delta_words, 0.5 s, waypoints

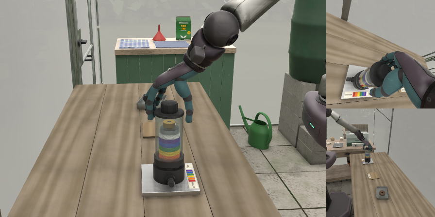R 15 320 819, 1 100 -1, -95 2 31, 78, tips 15 0 124, 21 93 126, 4 93 126, -12 94 122, -28 95 107. Base. Camera 499, 0 35 94, 100 0 0

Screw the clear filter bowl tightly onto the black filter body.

R right 2 up 1 near 1 ccw 39 open 1t500499500i500500500m500500500r500500500l500500500 B500500500
